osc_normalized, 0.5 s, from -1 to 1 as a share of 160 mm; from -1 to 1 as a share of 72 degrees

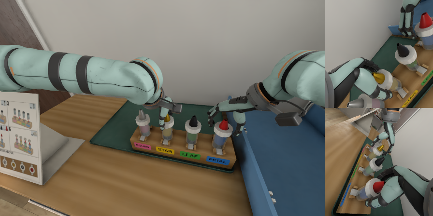R 511 -77 1009, -1 -1 -100, 46 89 -1, 57, tips 13 4 105, 18 74 105, 3 74 105. L 516 99 1009, -1 0 -100, -99 12 1, 57, tips 13 -4 105, 18 -74 105, 3 -74 105. Base. Head 14 21. Camera 222 23 1273, 79 23 -57, 24 -97 -6

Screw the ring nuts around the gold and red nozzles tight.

[0.008, -0.007, 0.001, 0.003, -0.001, 0.534, -0.17, 0.004, 0.035, 0.000, 0.000, -0.032, 0.000, 0.000, -0.032, 0.000, 0.001, -0.009, 0.002, 0.000, -0.005, 0.529, -0.20, 0.001, -0.024, 0.000, 0.000, 0.026, 0.000, 0.004, 0.030, 0.000, 0.000, 0.000, 0.000, 0.000, 0.000]
